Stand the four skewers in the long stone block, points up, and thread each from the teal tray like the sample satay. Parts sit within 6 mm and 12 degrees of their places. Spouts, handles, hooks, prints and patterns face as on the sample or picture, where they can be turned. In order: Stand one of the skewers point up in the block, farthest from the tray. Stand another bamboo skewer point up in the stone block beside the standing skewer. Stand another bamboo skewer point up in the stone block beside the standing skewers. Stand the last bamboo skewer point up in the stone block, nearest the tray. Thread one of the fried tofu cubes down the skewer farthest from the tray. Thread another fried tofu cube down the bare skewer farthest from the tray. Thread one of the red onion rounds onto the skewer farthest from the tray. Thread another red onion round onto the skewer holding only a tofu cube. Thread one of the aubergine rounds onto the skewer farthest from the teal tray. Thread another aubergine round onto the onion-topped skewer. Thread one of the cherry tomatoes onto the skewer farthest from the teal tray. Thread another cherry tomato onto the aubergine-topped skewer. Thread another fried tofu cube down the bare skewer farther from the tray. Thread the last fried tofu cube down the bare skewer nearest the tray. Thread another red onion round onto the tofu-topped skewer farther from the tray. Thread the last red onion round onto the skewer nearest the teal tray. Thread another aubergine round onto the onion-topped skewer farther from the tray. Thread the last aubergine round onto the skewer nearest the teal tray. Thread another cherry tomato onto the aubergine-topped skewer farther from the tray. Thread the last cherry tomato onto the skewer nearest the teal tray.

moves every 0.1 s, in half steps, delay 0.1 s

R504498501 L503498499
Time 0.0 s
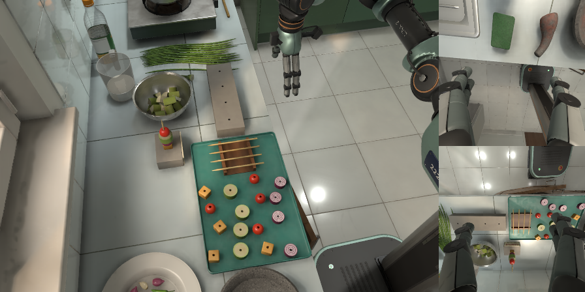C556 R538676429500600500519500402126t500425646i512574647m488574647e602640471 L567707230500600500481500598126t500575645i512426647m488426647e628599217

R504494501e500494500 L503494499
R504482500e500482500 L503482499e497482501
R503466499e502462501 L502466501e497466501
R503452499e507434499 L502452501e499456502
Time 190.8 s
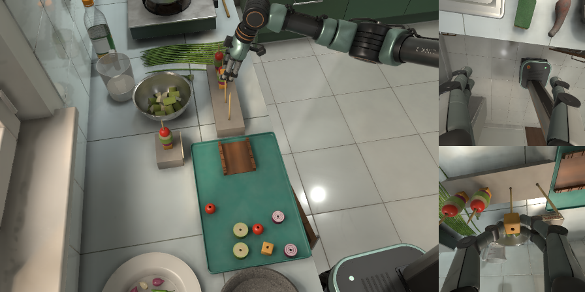C556 R499707461463593500503501400022t500481645i512520646m488520647e597663440 L589685216500600500478500598126t500575645i512426647m488426647e651577205

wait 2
R503500499t500503499
Rt500501500i500499500m500499500
R503498499t500499500i500501500m500501500
Rt500498500i500502500m500502500
Rt500497500i500504500m500504500
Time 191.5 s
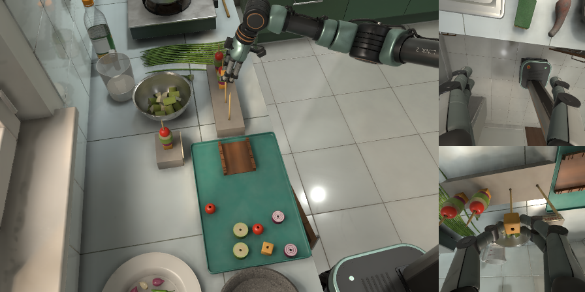C556 R499707461463593500503501400025t500479645i512521646m488522647e597663440 L589685216500600500478500598126t500575645i512426647m488426647e651577205

Rt500496500i500505500m500505500
Ri500503500
Rt500497500m500501500
Rt500498500
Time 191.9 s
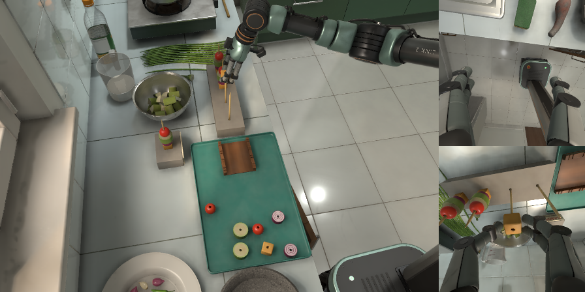C556 R499707461463593500503501400033t500475646i512525646m488526647e597663440 L589685216500600500478500598126t500575645i512426647m488426647e651577205

hold
R502494501t500499500
R502484501
R503474499
R503468497
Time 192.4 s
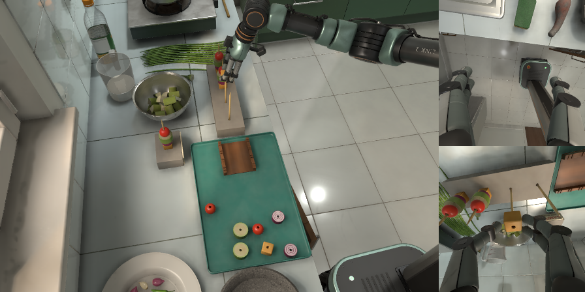C556 R499705461463593500503501400034t500474646i512525646m488525647e597663440 L589685216500600500478500598126t500575645i512426647m488426647e651577205

R503468499
R503480499
R503492499
hold
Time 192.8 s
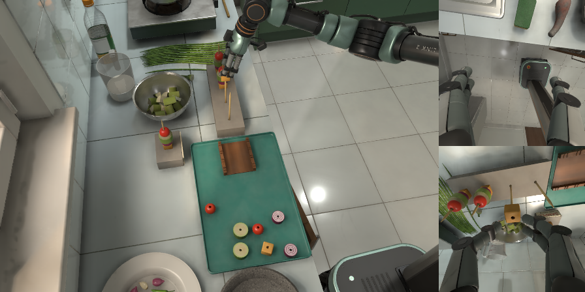C556 R499701461463593500503501400034t500474646i512525646m488525647e597661441 L589685216500600500478500598126t500575645i512426647m488426647e651577205

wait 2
R503498499500508500500t500504500i500496500m500495500
R503498499498518499500t500512500i500489500m500487500
R503498499496526500500t500512500i500489500m500487500
R503496499495532502500t500511500i500489500m500492500
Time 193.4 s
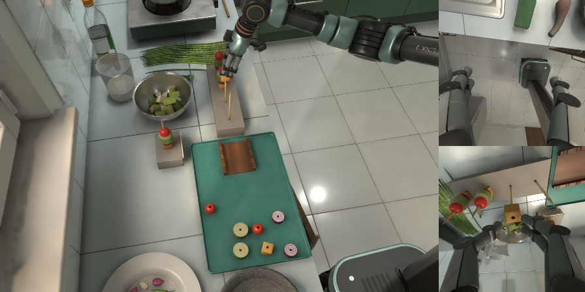C556 R499701461463593502497501400026t500478646i512521646m488521647e597661441 L589685216500600500478500598126t500575645i512426647m488426647e651577205

R503496499493534501500t500504499i500497500m500496499
R502498501493536501500t500503500i500498500m500497500
R501498498493538501500t500502499i500499499m500497499
R501498498493536501500t500505498i500496498m500495498
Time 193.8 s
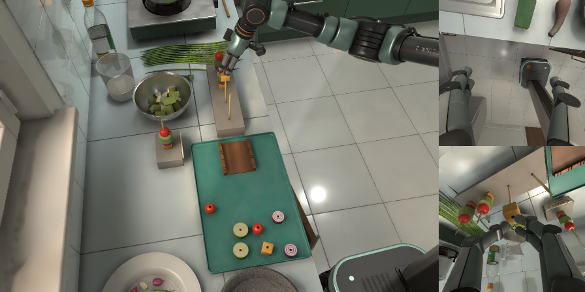C556 R499701461464593508468495405008t500488645i512513647m488512647e596662440 L589685216500600500478500598126t500575645i512426647m488426647e651577205

R501496498493536501500t500501500i500499500m500499500
R502496501495536502500t500503499i500497499m500497499
R502498501494536504500t500505498i500496499m500496499
R503498499492536503500t500498501i500499501m500501501
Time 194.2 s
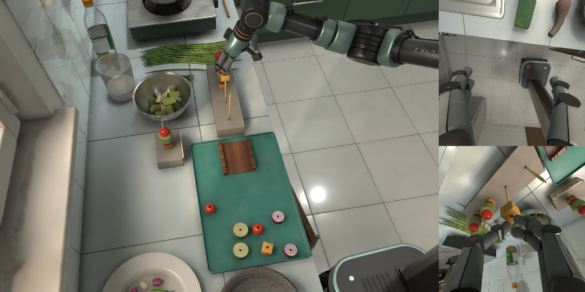C556 R499701462465593512447491416003t500490644i512511646m488509646e596663439 L589685216500600500478500598126t500575645i512426647m488426647e651577205

R503498499494534504500m500502501
R501496498494534504500t500496502
R501496498495528502500
R502498501497520501500
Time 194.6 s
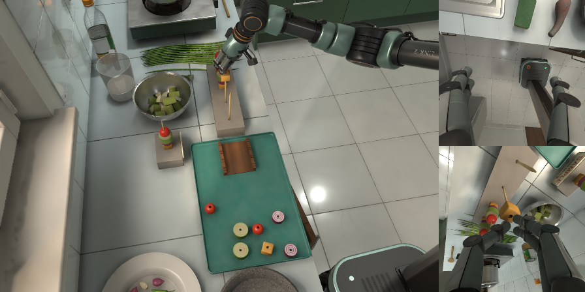C556 R499701462466593517427485434003t500489645i512510647m488509646e595664438 L589685216500600500478500598126t500575645i512426647m488426647e651577205

R504510501
R503524503
R505536504500498500500
R507550505500496500500
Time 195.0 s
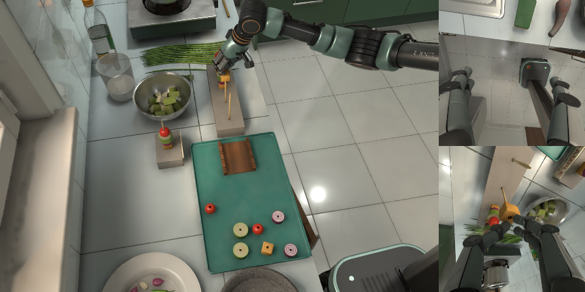C556 R498703462467593519421484441004t500489645i512510647m488510646e594665436 L589685216500600500478500598126t500575645i512426647m488426647e651577205

R504560506500494500500
R503566503
R502568501500496500500t500499501
R502570501500496500500
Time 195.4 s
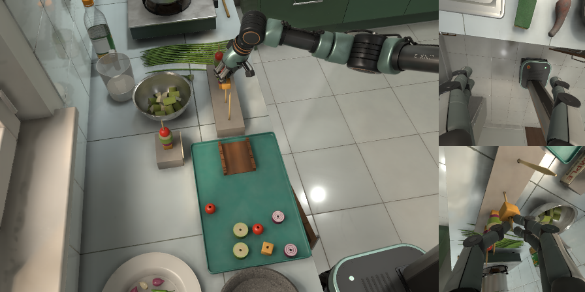C556 R499716463467593517423484438003t500490645i512510647m488510646e596669435 L589685216500600500478500598126t500575645i512426647m488426647e651577205

R504570501t500498501i500501500
R504566500500498500500
R504554501
R502538501500498500500
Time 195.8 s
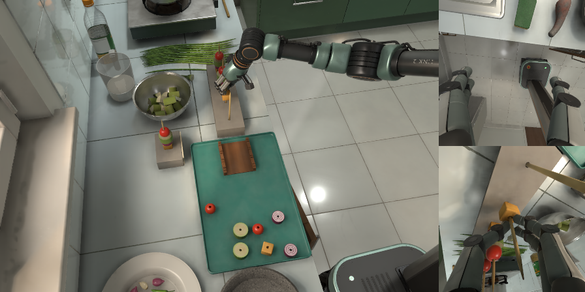C556 R499728463466593517424484437003t500490645i512510646m488510646e595672432 L589685216500600500478500598126t500575645i512426647m488426647e651577205

R502522501
R504508500t500497500
R504500500t500497501
R504496500
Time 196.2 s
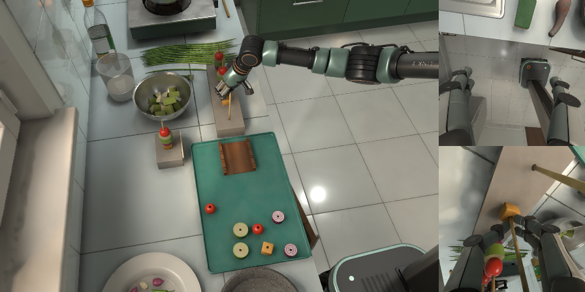C556 R499733463466593517424484436004t500489645i512510646m488510646e595673431 L589685216500600500478500598126t500575645i512426647m488426647e651577205

R502494501
R502496501
hold
Rt500501500
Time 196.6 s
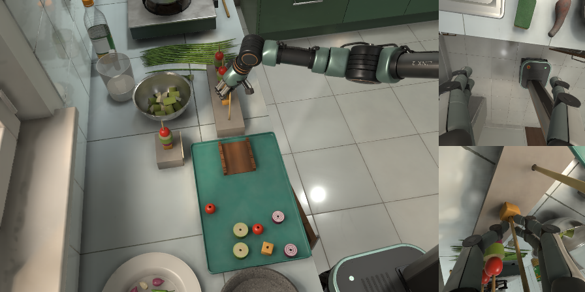C556 R499732463466593517425484436006t500487646i512511646m488510646e595673431 L589685216500600500478500598126t500575645i512426647m488426647e651577205

hold
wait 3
Rt500501499
Rt500497499i500503500m500504500
R505496498500492500500t500489499i500511500m500512500
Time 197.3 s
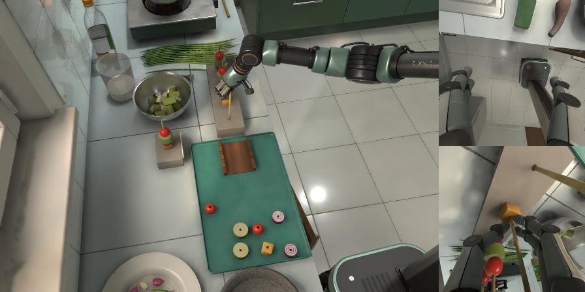C556 R499732463466593517425484436005t500489646i512511646m488510647e595673431 L589685216500600500478500598126t500575645i512426647m488426647e651577205

R509494495500482500500t500483500i500516500m500517500
R513492494500474500500
R516490493500466500500
R518490492500464500500
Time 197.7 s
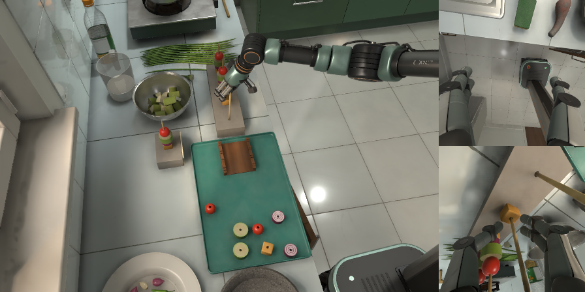C556 R500732462464593511435484426035t500473645i512525647m488525647e599673434 L589685216500600500478500598126t500575645i512426647m488426647e651577205

R522488494500464500500m500501500
R533488498498472499500
R546484499500482500500
R551484480502482501500
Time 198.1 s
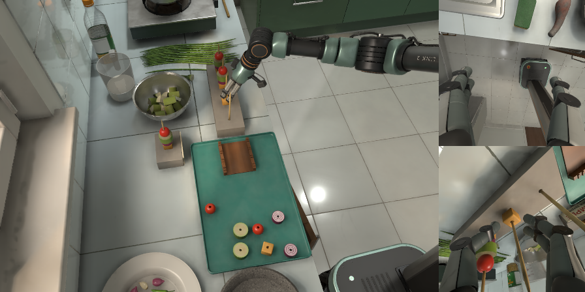C556 R505730461463593503453484413039t500471645i512527647m488527647e604671439 L589685216500600500478500598126t500575645i512426647m488426647e651577205

R548488455500478500500
R534494427500472500500
R520500407503464499500
R512502399504462500500
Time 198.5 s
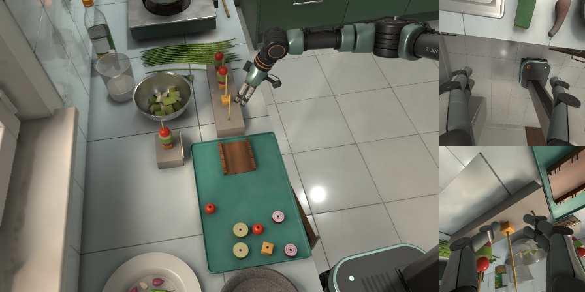C556 R514728449463593497471486405039t500471645i512527647m488527647e616666448 L590685216500600500478500598126t500575645i512426647m488426647e651577205

R512502401502462501500
R512502401502462501500
R513502404504462501500
R512502401504462501500
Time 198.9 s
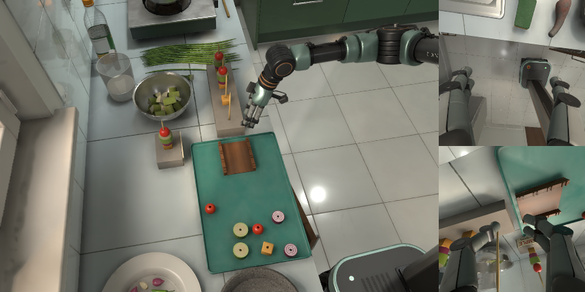C556 R517729427464593489499488401039t500471645i512527647m488527647e616673444 L589685216500600500478500598126t500575645i512426647m488426647e651577205

R512502401502462501500
R511504399502462501500
R511504403504462501500
R512502401504462501500
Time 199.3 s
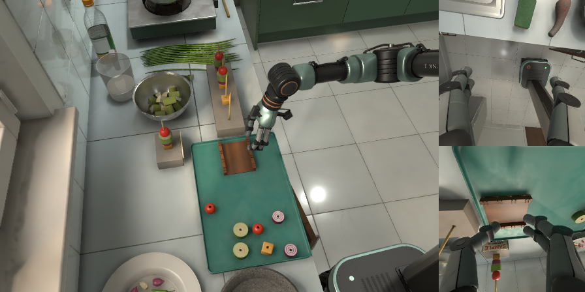C556 R518730408467593483524490403039t500471645i512527647m488527647e615681436 L589685216500600500478500598126t500575645i512426647m488426647e651577205

R511502403501462503500
R511502403501462503500
R513504404504464501500
R512502401503462503500
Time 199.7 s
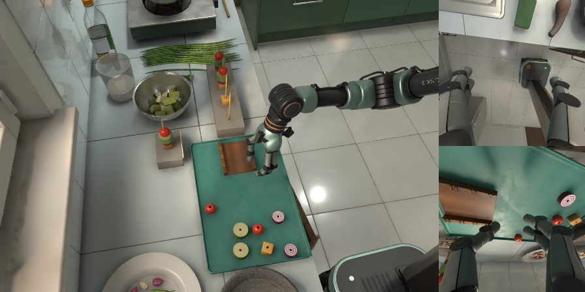C556 R521731384472593475554494416039t500471645i512527647m488527647e612695416 L589685216500600500478500598126t500575645i512426647m488426647e651577205

R510504400501462503500
R509504402501462503500
R511502403503462503500
R511502403503462503500
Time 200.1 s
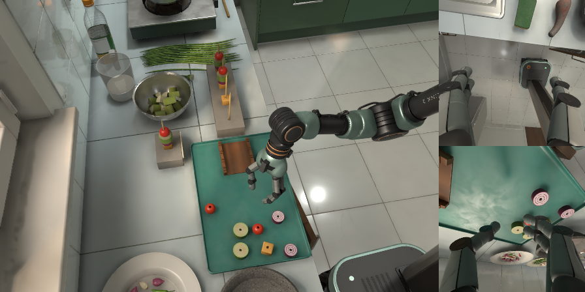C556 R523732364478593470574496433039t500471645i512527647m488527647e610700401 L589685216500600500478500598126t500575645i512426647m488426647e651577205

R511504403501464503500
R511510403501462503500
R511516408501464503500
R509526435501474503500
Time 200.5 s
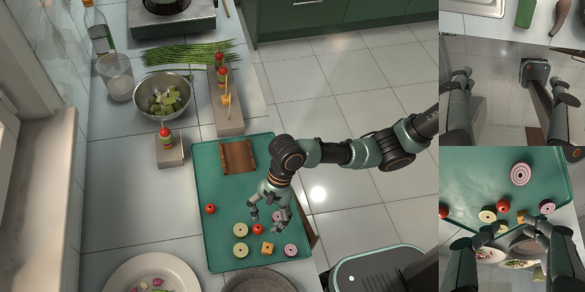C556 R525734342485593466590499457039t500471645i512527647m488527647e608702379 L589685216500600500478500598126t500575645i512426647m488426647e651577205

R505534461499484502500
R503524486
hold
hold
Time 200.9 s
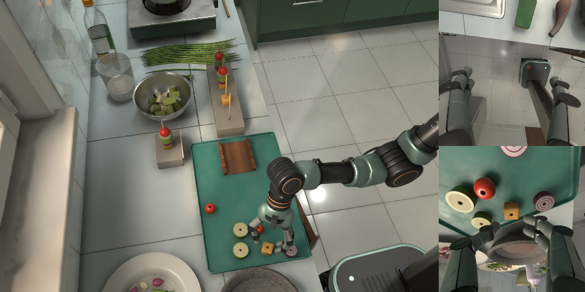C556 R526740332489593464595500469039t500471645i512527647m488527647e609702371 L589685216500600500478500598126t500575645i512426647m488426647e651577205

hold
hold
hold
hold
R500500504
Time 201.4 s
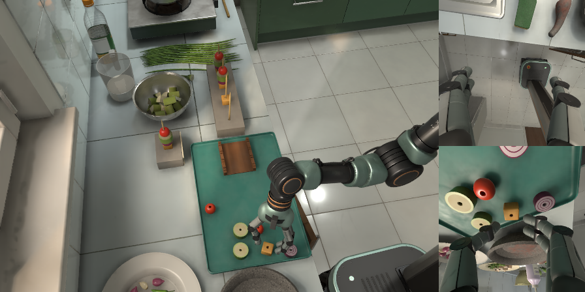C556 R526740332489593464595500469039t500471645i512527647m488527647e609702371 L589685216500600500478500598126t500575645i512426647m488426647e651577205

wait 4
R501498503
hold
hold
hold
R502514501
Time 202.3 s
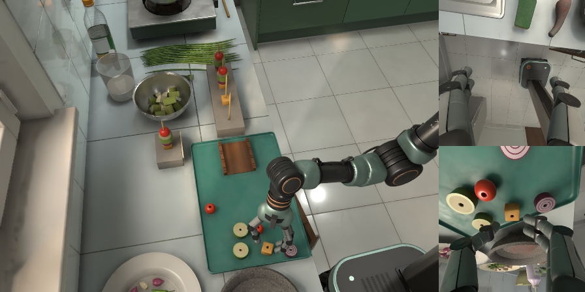C556 R526740332489593464595500469039t500471645i512527647m488527647e608702371 L589685216500600500478500598126t500575645i512426647m488426647e651577205

R502530501
R502536501
R502532501
R502520501
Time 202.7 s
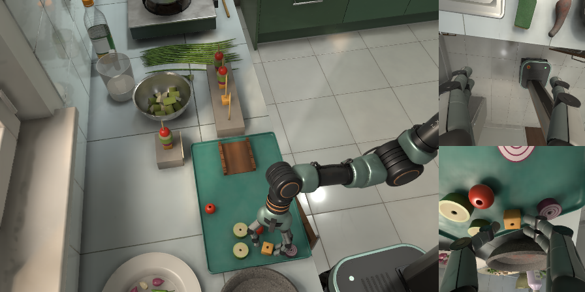C556 R526747332489593464595499469039t500471645i512527647m488527647e609702371 L589685216500600500478500598126t500575645i512426647m488426647e651577205

hold
R501496503
hold
hold
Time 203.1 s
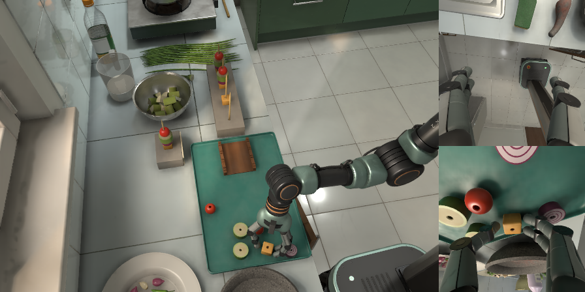C556 R526748332489593464595500469039t500471645i512527647m488527647e610702371 L589685216500600500478500598126t500575645i512426647m488426647e651577205

hold
R502498501t500505500i500495500m500495500
R503498499501498503500
Ri500495500m500495500
R502498501500500500500t500505500i500495500m500495500
Rt500504500i500495500m500495500
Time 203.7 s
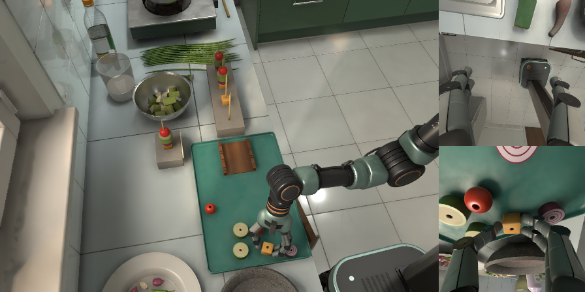C556 R526748332488593465595501470030t500476645i512523647m488523647e610703371 L589685216500600500478500598126t500575645i512426647m488426647e651577205

R501494503t500499500i500495500m500495500
R501474503t500502499i500498499m500498499
R501452509500502500500t500506498i500497499m500498499
R496438531500508500500i500499499
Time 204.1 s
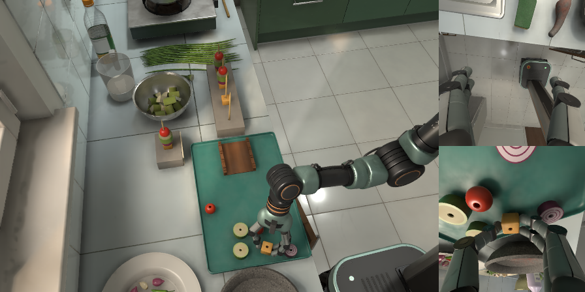C556 R526746332488593465595500470027t500476646i512519647m488519647e610702371 L589685216500600500478500598126t500575645i512426647m488426647e651577205

R490436556500516500500i500497499m500497499
R485444580500524500500
R484454593498526499500m500496499
R483456601498528499500
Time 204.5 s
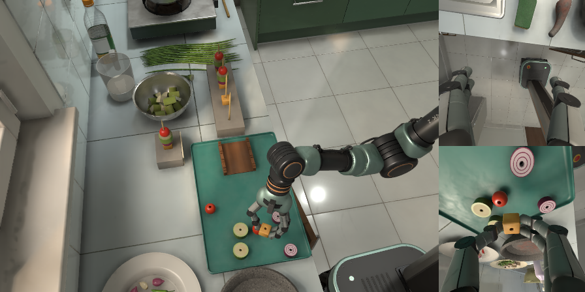C556 R524733343484593467591501459024t500479645i512520647m488520646e607702379 L589685216500600500478500598126t500575645i512426647m488426647e651577205

R481454600500530500500
R483456597500528500500
R483456597499528502500
R482454598499528502500
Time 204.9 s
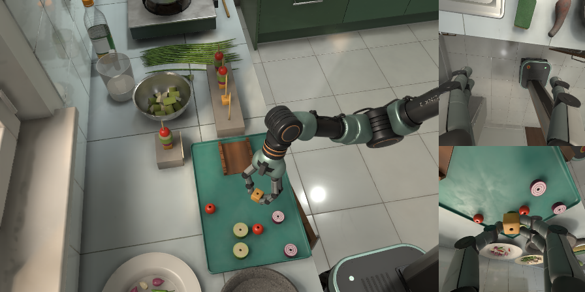C556 R519724364478593470580500440024t500479645i512520646m488519646e604698400 L589685216500600500478500598126t500575645i512426647m488426647e651577205

R482454598500528500500
R482456598500528500500
R482456598500530500500
R483456597500530500500
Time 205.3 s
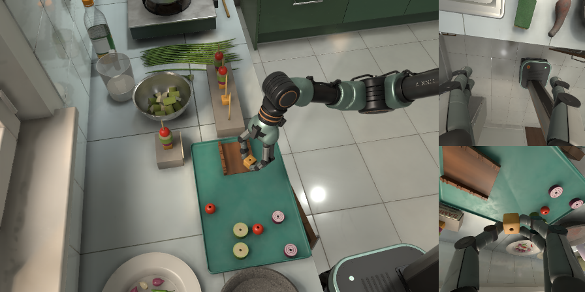C556 R515714386471593476566500425023t500479645i512520646m488519646e603688420 L589685216500600500478500598126t500575645i512426647m488426647e651577205

R482456594500528500500
R483456597500528500500
R483458597500528500500
R482462598502530501500
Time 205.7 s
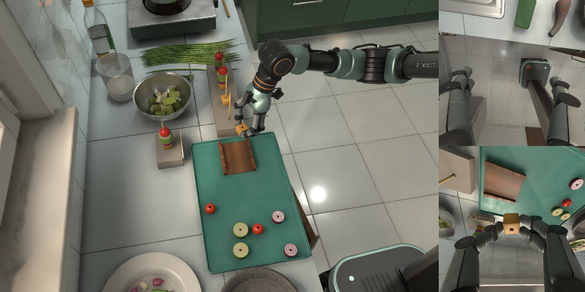C556 R510705407467593482547500412023t500479645i512520646m488519646e603675435 L589685216500600500478500598126t500575645i512426647m488426647e651577205

R482468598502530501500
R481476600499530502500
R481482600499530502500
R486490578502524501500
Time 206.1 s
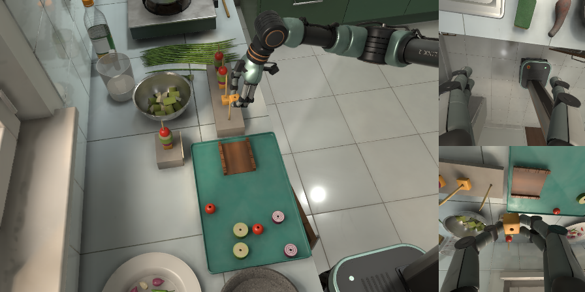C556 R505698432463593491524500403023t500479645i512520646m488519646e603664444 L589685216500600500478500598126t500575645i512426647m488426647e651577205

R491496555502516501500
R498498527500508500500
R501498509
hold
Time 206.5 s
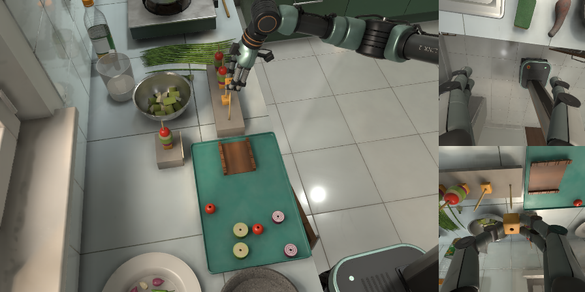C556 R503697442463593495514500401023t500479645i512520646m488519646e602662444 L589685216500600500478500598126t500575645i512426647m488426647e651577205

R503498497502500501500
hold
hold
hold
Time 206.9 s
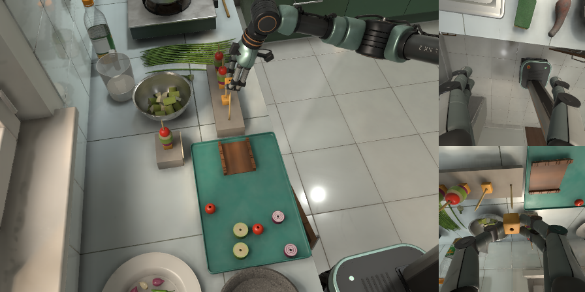C556 R503697443463593495513500401023t500479645i512520646m488519646e602662444 L589685216500600500478500598126t500575645i512426647m488426647e651577205

hold
hold
R503496497
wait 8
R504512500
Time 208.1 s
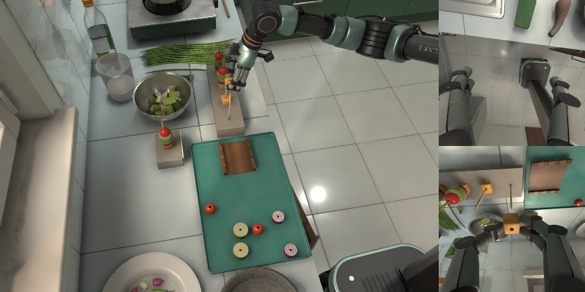C556 R503697442463593495513500401023t500479645i512520646m488519646e602662444 L589685216500600500478500598126t500575645i512426647m488426647e651577205

R504526500498500499500
R504532500
R503530499
R503526499
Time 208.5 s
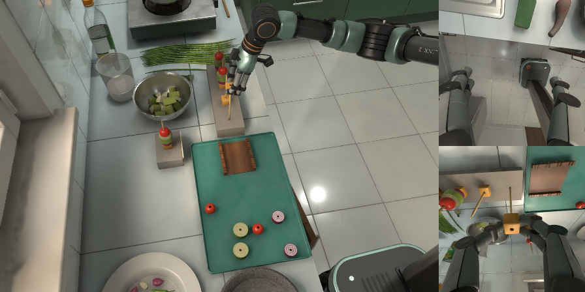C556 R503704442463593494513499401023t500479645i512520646m488519646e603665443 L589685216500600500478500598126t500575645i512426647m488426647e651577205

R503522499
R504512500
R504506500
hold
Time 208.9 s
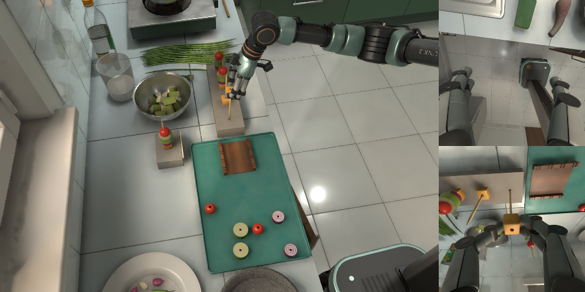C556 R503707442463593495513500401023t500479645i512519646m488519646e604666442 L589685216500600500478500598126t500575645i512426647m488426647e651577205

hold
R503498499t500502499
R503496499t500501500i500499500m500499500
Rt500499500i500501500m500501500
R504494500t500498500i500503500m500502500
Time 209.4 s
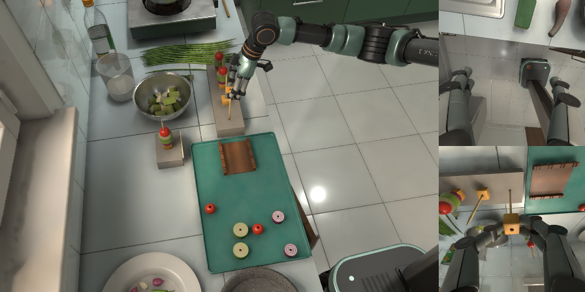C556 R503707442463593495513500401023t500479645i512519646m488519646e603666442 L589685216500600500478500598126t500575645i512426647m488426647e651577205

R504484500t500497500i500504500m500504500
R502472501t500497500
R502466501t500498500i500503500m500503500
R503468499m500503500
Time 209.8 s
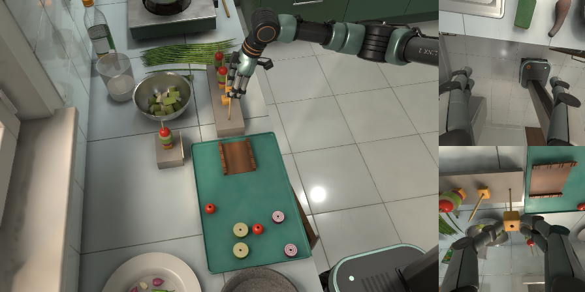C556 R503704442463593495513500401030t500476645i512523646m488522646e603665443 L589685216500600500478500598126t500575645i512426647m488426647e651577205

R503480499t500499500i500502500
hold
hold
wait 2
R503498499500508500500t500507500i500492500m500492500
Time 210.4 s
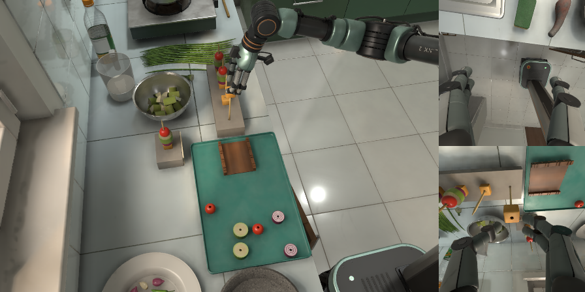C556 R503700442463593495513500401034t500474645i512525646m488525646e603663443 L589685216500600500478500598126t500575645i512426647m488426647e651577205

R503498499498518499500t500511500i500488500m500488500
R503498499496528499500t500511500i500488500m500488500
R500496500494534500500t500502501i500499500m500499500
R500496500493538501500t500503499i500497499m500497499
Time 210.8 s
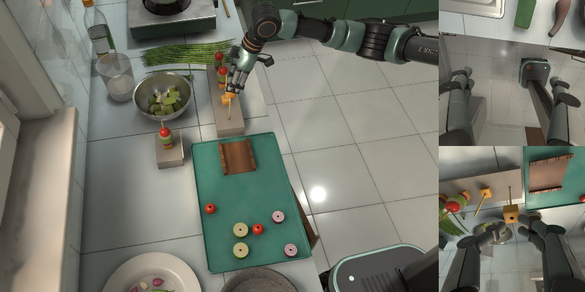C556 R503700442463593498501498400015t500483645i512516647m488516647e602664443 L589685216500600500478500598126t500575645i512426647m488426647e651577205

R502496501493538501500t500502500i500497500m500496500
R503498499494536500500i500498500m500498500
R503498499496538500500t500504499i500497499m500497499
R500498500495538502500t500502500i500497500m500498500
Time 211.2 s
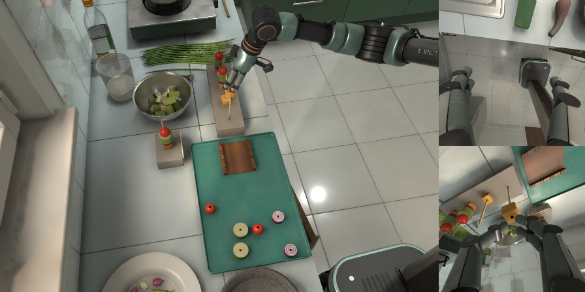C556 R503700442463593503473493404010t500486645i512513646m488513647e602665442 L589685216500600500478500598126t500575645i512426647m488426647e651577205

R500496500495538502500i500499500m500498500
R502496501493538501500t500503499i500497499m500497499
R503498499493538501500t500499500i500499500m500499500
R502498501495538502500t500503499i500498499m500498499
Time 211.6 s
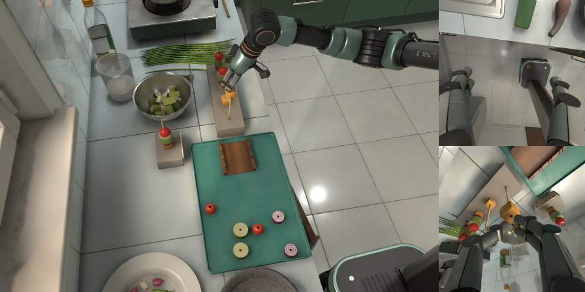C556 R502700443464593510447488416005t500488645i512511646m488511646e600667439 L589685216500600500478500598126t500575645i512426647m488426647e651577205

R500498500495536502500t500499501i500501501m500501501
R501498498495530502500t500503499i500499499m500498499
R503500499497520501500t500505498i500496499m500496499
R502510501499510502500t500498501i500501501m500501501
